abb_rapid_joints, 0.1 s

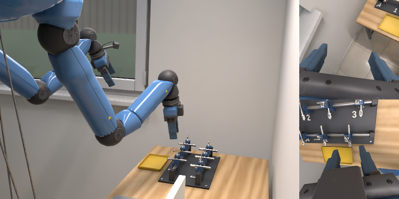R joints 15 25 99 0 -111 57, 584 -350 185, 22 -6 -97, -93 -32 -19, 46. L joints -18 43 96 0 -104 135, 687 19 359, 54 -18 -82, -77 -49 -41, 94. Torso joints 705. Camera -727 -935 610, 86 46 -20, 48 -88 3
T_ROB_R: MoveAbsJ [14.9,24.9,99.0,0.1,-110.6,56.9], vmax, fine, tool0;
T_ROB_R: g_MoveTo 45.5;
T_ROB_L: MoveAbsJ [-17.9,42.8,95.9,0.1,-103.8,134.8], vmax, fine, tool0;
T_ROB_L: g_MoveTo 94.0;
Set_torso [705.5];

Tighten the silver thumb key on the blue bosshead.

T_ROB_R: MoveAbsJ [14.8,21.0,107.8,-0.1,-109.3,56.9], vmax, fine, tool0;
T_ROB_L: MoveAbsJ [-17.9,42.8,95.8,0.1,-103.7,134.8], vmax, fine, tool0;
